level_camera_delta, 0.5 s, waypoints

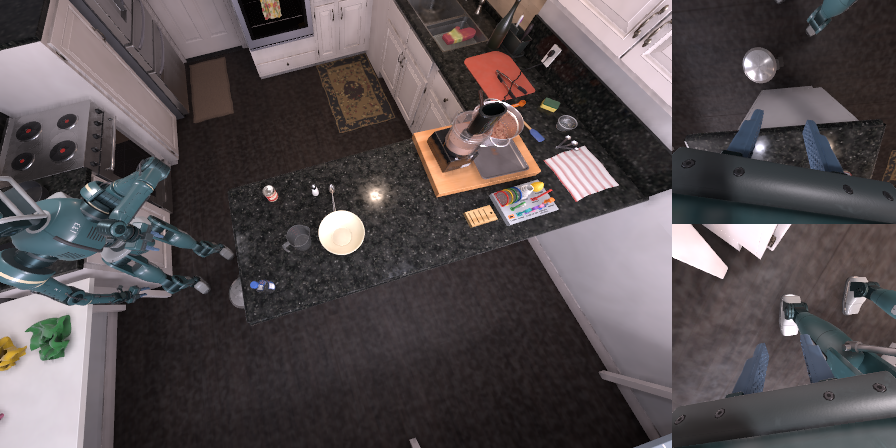R -1503 1695 76, 11 96 25, 45 -28 85, 40. L -845 945 253, 0 100 0, 3 0 100, 50. Base. Camera 2173, -4 94 33, 100 4 0

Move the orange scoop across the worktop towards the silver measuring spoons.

R500500500500500500500 L500500500 B443589451
